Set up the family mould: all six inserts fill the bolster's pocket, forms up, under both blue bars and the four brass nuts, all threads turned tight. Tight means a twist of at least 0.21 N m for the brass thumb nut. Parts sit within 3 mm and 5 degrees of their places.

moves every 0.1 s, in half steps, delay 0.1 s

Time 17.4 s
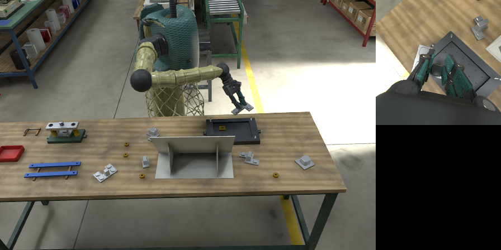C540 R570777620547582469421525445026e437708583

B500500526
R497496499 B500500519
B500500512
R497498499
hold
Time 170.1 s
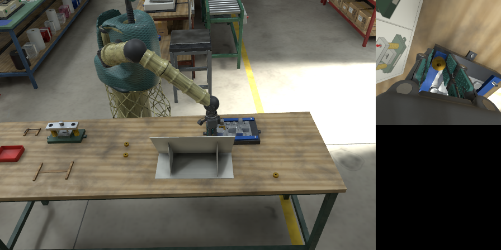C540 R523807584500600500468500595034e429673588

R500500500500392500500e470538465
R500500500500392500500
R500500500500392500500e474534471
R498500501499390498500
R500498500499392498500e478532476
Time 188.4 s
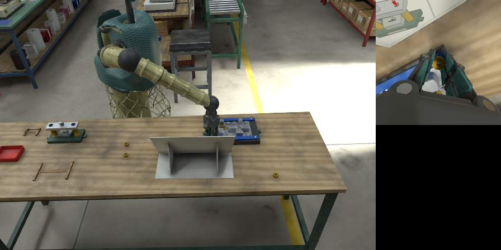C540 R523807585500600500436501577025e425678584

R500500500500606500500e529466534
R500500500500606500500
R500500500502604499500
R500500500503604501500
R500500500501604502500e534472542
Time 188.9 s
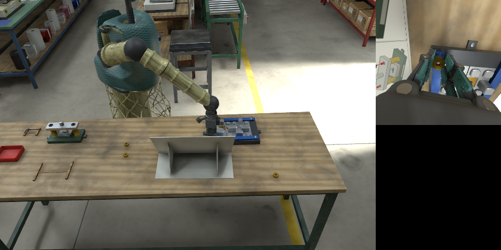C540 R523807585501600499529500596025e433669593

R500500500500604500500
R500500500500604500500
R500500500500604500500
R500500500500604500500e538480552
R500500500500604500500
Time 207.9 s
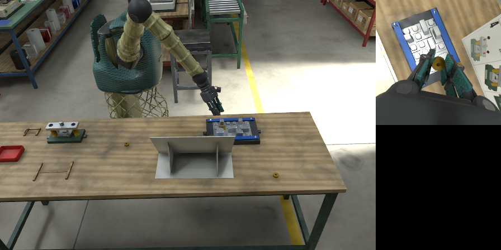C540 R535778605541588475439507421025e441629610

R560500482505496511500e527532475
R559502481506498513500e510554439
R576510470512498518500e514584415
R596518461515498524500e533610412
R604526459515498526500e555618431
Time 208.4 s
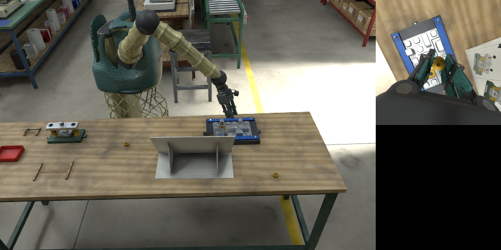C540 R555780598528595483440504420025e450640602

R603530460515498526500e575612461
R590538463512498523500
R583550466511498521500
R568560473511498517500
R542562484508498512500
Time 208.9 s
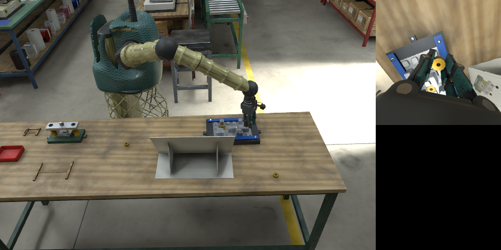C540 R581793588503600499440500420025e474676592

R518548495503498505500
R504520502
R500500504
hold
hold
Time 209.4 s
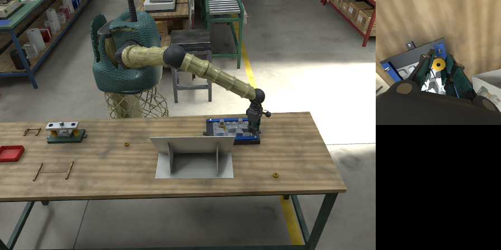C540 R584799587501600500441501419025e479682593

hold
hold
R502500499
R505502497
R507506496
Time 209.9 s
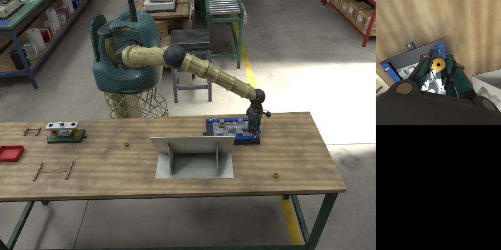C540 R584799587500600500441500419025e479682593

R507506496499500503500
R507506496
R507504496
R507506496
R506508498
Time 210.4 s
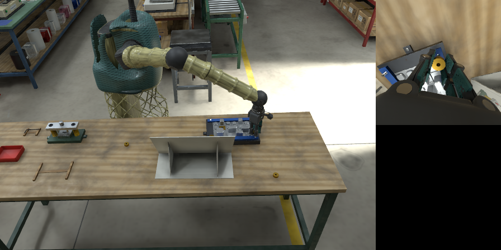C540 R586801585499600500441499419025e481685594

R504510500
R503508501
R501508502
R499508503
R498510501
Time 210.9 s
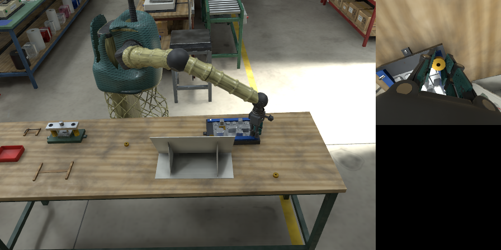C540 R587804585499600500441500419025e483687595

R500510500
R500508500
R498504501
hold
hold
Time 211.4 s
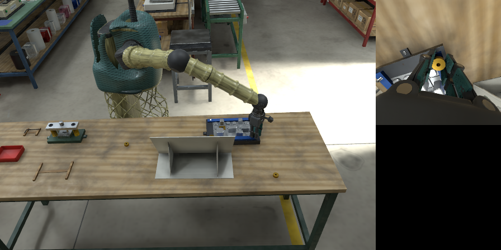C540 R587806585499600500441500419025e483688595

R498498497
R498498497500522500506
R499498498500564500500
R497500499500596500500e513482520
R497500499498608501500
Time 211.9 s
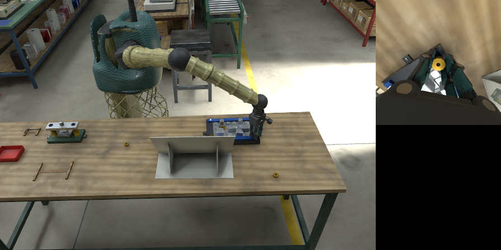C540 R587806585500600501420500441025e484687596

R496502498498610501500
R496502498498608501500
R496502498499606503500
R497502499499606503500
R497502499499606503500
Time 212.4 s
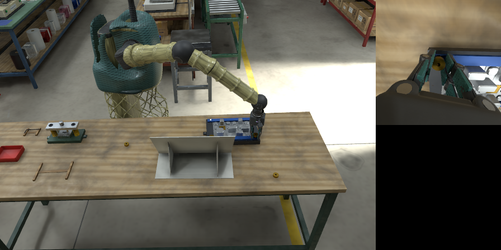C540 R587807585500600501406500535025e489681604

R498502501499606503500
R497502499499606503500
R498502501499604503500
R498502501499604503500
R498502501499606503500e526494543
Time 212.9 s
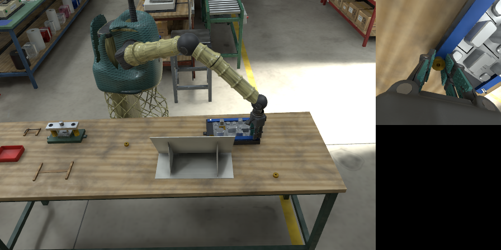C540 R587807585500600501486499599025e497676618

R498502501499606503500
R498502501499604503500
R498502501499606503500
R498502501499606503500
R498502501498606501500
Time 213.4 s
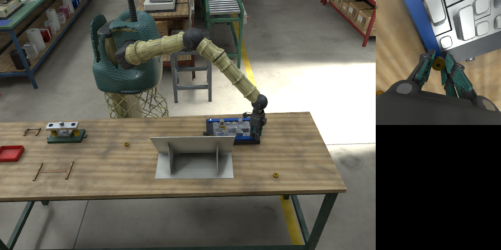C540 R587807585500600500568500574025e502675627

R498502501498606501500
R498502501501606502500
R498502501501604502500
R498502501499604503500
R498502501498606501500
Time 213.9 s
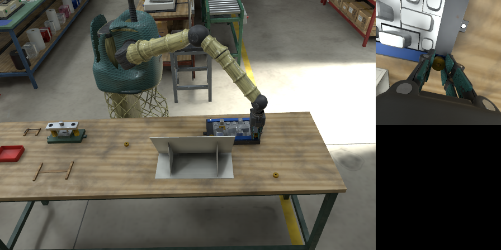C540 R587807585500600501599500485025e509676640

R498502501498604501500
R498502501499604503500
R498502501499606503500
R498502501499604503500
R498502501498604501500
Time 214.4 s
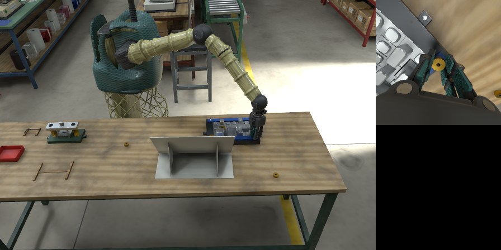C540 R587807585500600500542500409025e515681652

R498502501498604501500
R498502501501604502500
R498502501501604502500
R498502501499586503510
R498502501498546501509
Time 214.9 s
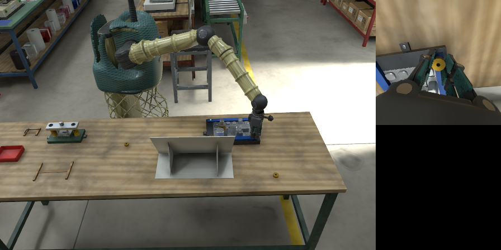C540 R587807585500600500445500416026e520688663

R498502501500494500500
R499500498500440500500
R499500498500406500500
R500498500500394500500e487478468
R501496502500394500500
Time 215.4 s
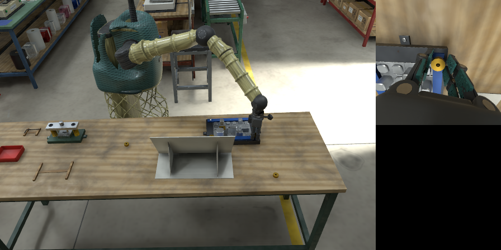C540 R587807584499600500486500401034e518686659

R499498503500394500500
R498498501502394499500
R500498500502396499500
R500498500500396500500
R501498502500396500500
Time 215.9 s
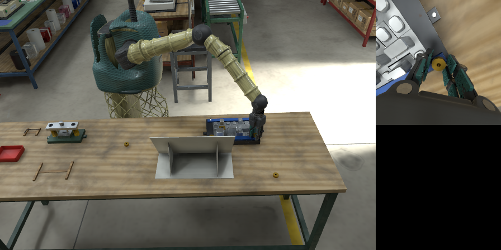C540 R587807585499600500575501434034e514680649

R501498502502394499500
R497498499502394499500
R497498499500396500500
R501498502499396498500
R501498502501394497500
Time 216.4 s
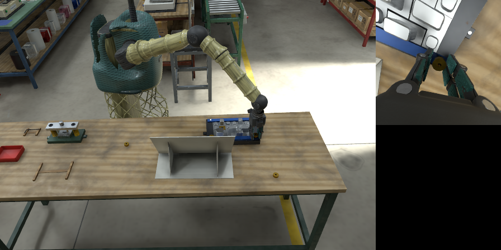C540 R587807584499600500597501526034e508676637

R498498501502394499500
R498498501500394500500
R500498500500396500500
R501498502500396500500
R500498500500396500500
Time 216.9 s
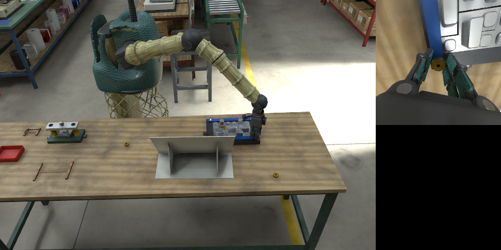C540 R587807585499600500531500595034e501675624

R500498500500396500500
R500500500502394499500
R499500503502394499500
R498498501500396500500
R498498501500396500500
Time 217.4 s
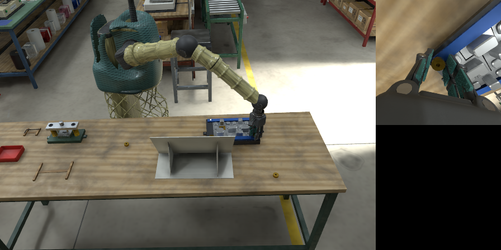C540 R587807585499600500438499578034e494678612

R500500500502396499500
R498500501502394499500
R500498500501394497500
R501498502499396498500
R499498503500396500500
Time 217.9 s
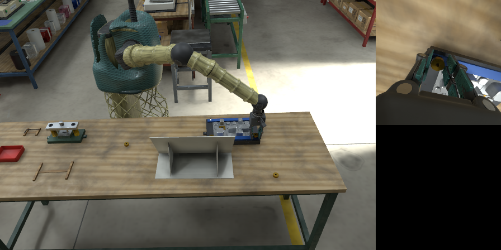C540 R587806584500600500400500491034e488682602

R499498503500394500500
R499500498500394500500
R500500500502396499500
R498498501502396499500
R499498503500414500487
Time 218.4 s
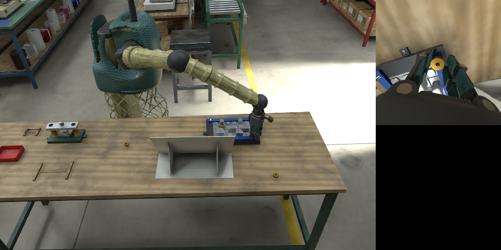C540 R587806584499600500461500408034e482689593

R499498503500454500500
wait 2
R498498497
R498498497500500500493
R498498497500500500504
hold
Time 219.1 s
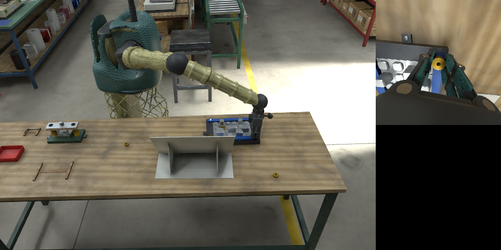C540 R587806585499600500481500402027e482691592

hold
R499500498500546500500e502496503
R499500498500592500500
R499500498498612501500
R498500497498612501500
R498500497498610501500
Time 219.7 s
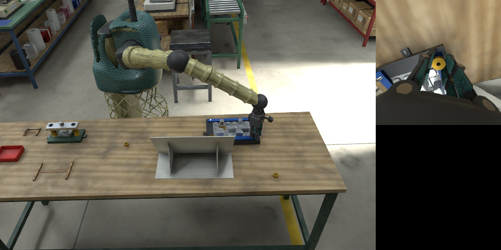C540 R587806585500600501434500425027e483688595

R499500498498610501500
R499500498499610503500
R499500498499610503500
R497500499499610503500e521480536
R497500499498608501500
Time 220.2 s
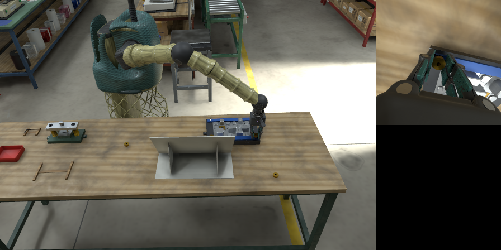C540 R587806585500600501401500516027e489681603

R497500499499608503500
R497500499499610503500
R497500499499610503500
R497500499499608503500
R496500500499608503500
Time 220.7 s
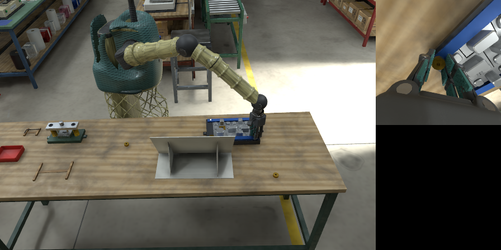C540 R587806585501600501461500592027e495677614

R497500502499610503500
R497500502500610504500
R497500502500608504500
R497500502501610502500
R497500502500610500500
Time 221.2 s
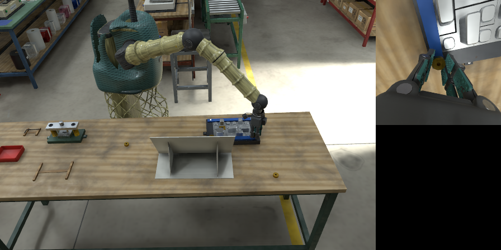C540 R587806584500600500556500583027e502675627

R497500502499608503500
R498500504499610503500
R499500503499610503500
R499500503499610503500
R499500503499610503500
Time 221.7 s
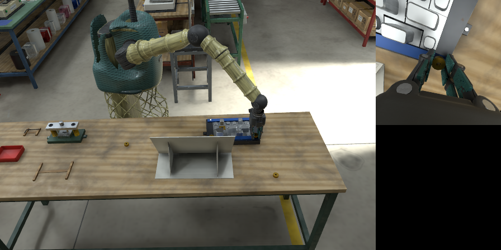C540 R587806584500600500600500497027e509676640

R499500503498608501500
R499500503498606501500
R499500503501608502500
R499500503501608502500
R500500500499606503500
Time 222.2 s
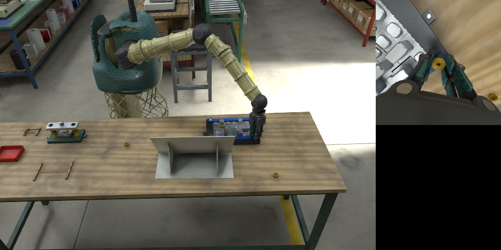C540 R587806585500600500550500413027e515681652

R500500500499606503500
R500502500498608501500
R500502500498608501500
R500502500500600500510
R500502500498564501507
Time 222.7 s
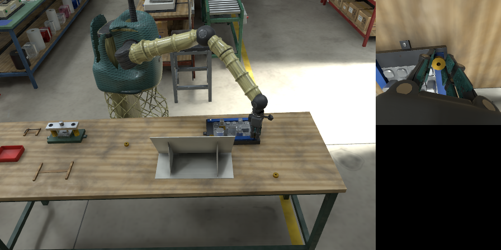C540 R587806585499600501454500411027e519687662

R499500498498516501500
R500498500500460500500
R498498501500416500500
R497500499500394500500
R500500500500392500500
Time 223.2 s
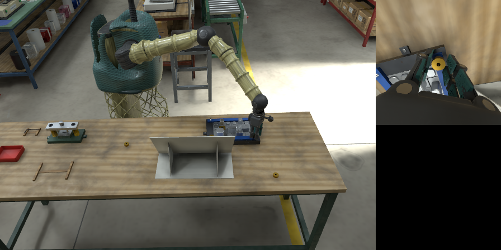C540 R587807585499600500466500406034e518686660

R500496500500394500500
R498498501502392499500
R498498501502392499500
R500498500502394499500
R501498502500394500500e483484463
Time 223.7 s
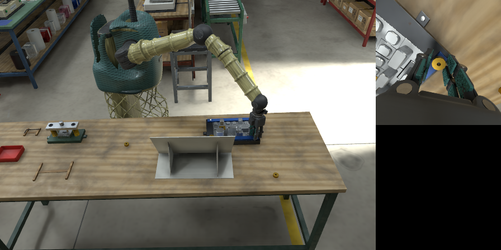C540 R587807585499600500562501422034e513679649

R501498502499392498500
R501498502502392499500
R497498499502392499500
R499498498500394500500
R500498500500394500500
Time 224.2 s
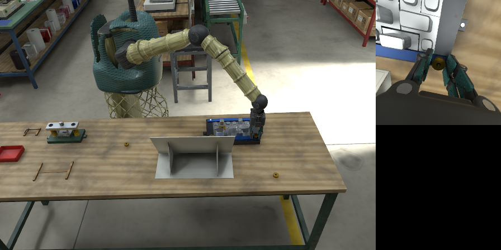C540 R587807585499600500600501501034e508676639

R502498503500394500500
R499500503502394499500
R498500501502392499500
R499498498502392499500
R500498500500394500500
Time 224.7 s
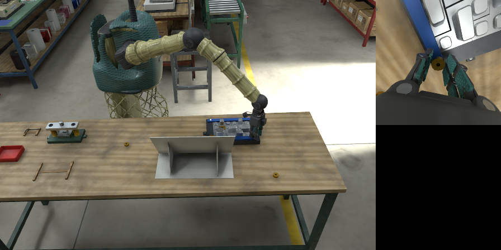C540 R587807585499600500553500585034e502675626

R499498503499394498500
R499498503501392497500
R500498500502392499500
R500500500500394500500
R500500500500394500500
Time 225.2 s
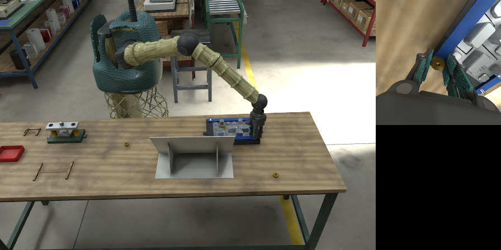C540 R587806585500600500457500590034e495677614

R499498503500392500500
R498498501502394499500
R498500501502394499500
R500500500499392498500
R501498502499392498500
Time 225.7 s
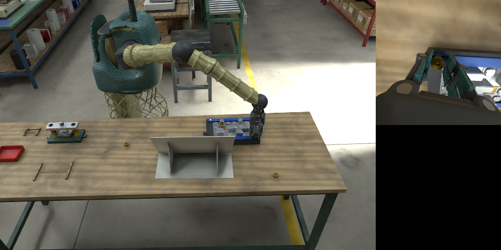C540 R587806584499600500400499502034e488683601

R499498503500392500500
R498498501502392499500
R499500498502394499500
R500500500500394500500
R501500502500398500487e485526476
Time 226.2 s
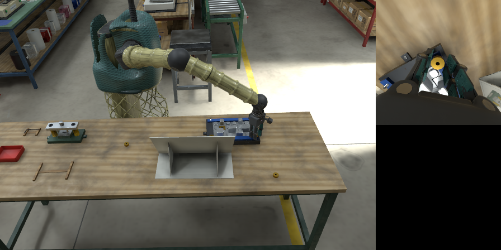C540 R587806584500600500437500423034e483688595

R499500503500436500500
R498498501500476500500
hold
R497498499
R496498498500502500495
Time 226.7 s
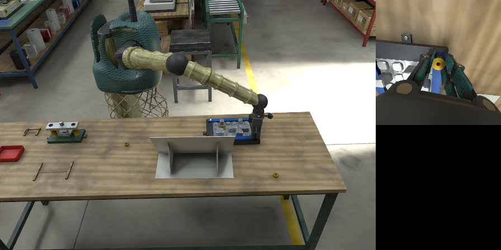C540 R587806585499600500481500402025e481691592

hold
hold
hold
R497498499500546500500
R497498499500592500500
R497498499498610501500e515476524
